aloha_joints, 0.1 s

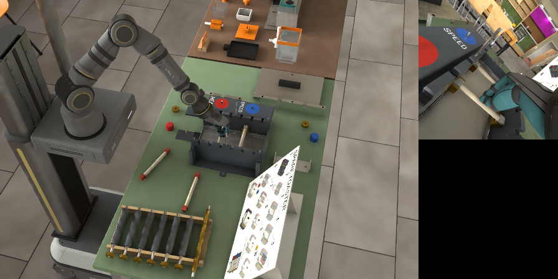R joints -50 45 -30 110 12 -2 25, 513 158 69, 0 0 -100, 100 -6 0, 0, tips 11 40 102, 18 39 104, 4 40 104. Torso joints 589. Base. Camera 823 -992 1458, -19 61 -77, 96 26 -3
[-0.873, 0.777, -0.524, 1.927, 0.206, -0.037, 0.437, 0.00, 0.011, 0.040, 0.102, 0.018, 0.039, 0.104, 0.004, 0.040, 0.104, 0.589, 0.000, 0.000, 0.000]

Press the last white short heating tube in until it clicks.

[-0.859, 0.807, -0.507, 1.918, 0.209, -0.053, 0.441, 0.00, 0.014, 0.047, 0.099, 0.017, 0.031, 0.100, 0.004, 0.038, 0.103, 0.588, 0.000, 0.000, 0.000]
